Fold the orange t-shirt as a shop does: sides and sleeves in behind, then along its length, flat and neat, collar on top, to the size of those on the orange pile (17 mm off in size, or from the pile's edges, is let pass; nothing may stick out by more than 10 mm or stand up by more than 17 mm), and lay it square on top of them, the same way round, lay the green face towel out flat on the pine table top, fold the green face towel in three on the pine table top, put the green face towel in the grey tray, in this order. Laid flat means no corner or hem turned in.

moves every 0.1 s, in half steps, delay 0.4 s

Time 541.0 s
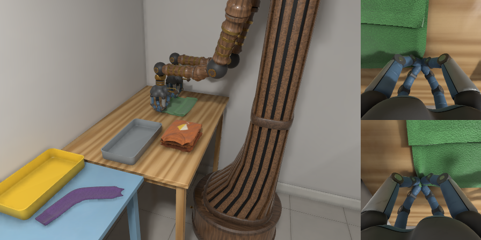C528 R493691707498600501409498458011t500484675i516498675m498514675r487500674e582607651 L471691646497600501542502409003t500512674i511501673m500490673r489500674e551600579

Lm499506497
Lr508500496
Rt500506497 Lm500506497
L501498498
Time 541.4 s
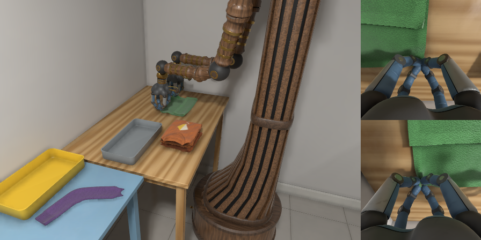C528 R494688707494600502410495457010t500484675i515498675m498514675r487501674e587608652 L472688645494600502543505410002t500512674i511501673m501490673r489500674e553601576

Li493499496
R504494497 L504494497m500507496
R506490496503500504500 L504490495500500504500
R508486497504500506500 L505486494501500507500
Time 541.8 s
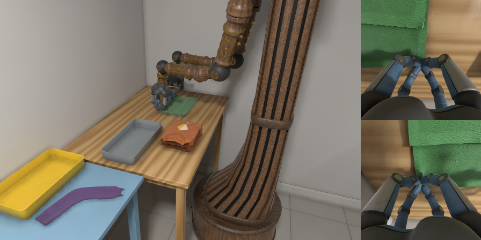C528 R494688707493600502410494457010t500484676i515498675m498514675r487501675e589608652 L472688645493600503542505410002t500512675i510501674m500490673r489500674e554602575

R511484496503502508500 L508484493503500508500
R509482495503502508500 L509482491503500508500
R512482494503500508500 L509480491505500509500
R513482495504500511500 L511480492505500509500
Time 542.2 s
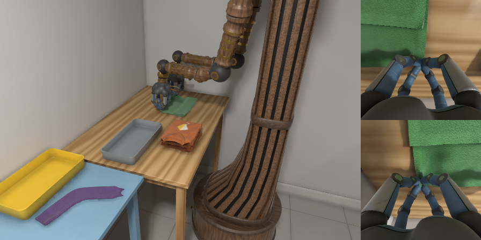C528 R494687707491600503410493457010t500484676i515498675m498514675r487501675e591608653 L472687645491600503542506410002t500512675i510501674m500490673r489500674e555602574

R516480494503500512500 L513482491504500511500
R519480493503500512500 L516482490504500511500
R519482493505500513500 L519482489506500512500
R521484493505500513500 L519482487506502514500
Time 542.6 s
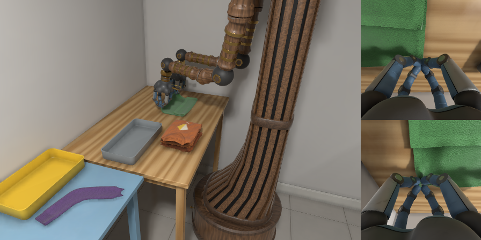C528 R496683706485599506410489458010t500484676i515498675m498514675r487501675e599609655 L474682644484599505542512410002t500512675i510501674m500490673r489500674e557605567

R525484490505500513500 L522482486506502514500
R528486489506500516500 L527484486505500513500
R527488491506500516500 L527486486505500513500
R528492492505498513500t500506497 L527490486505500513500
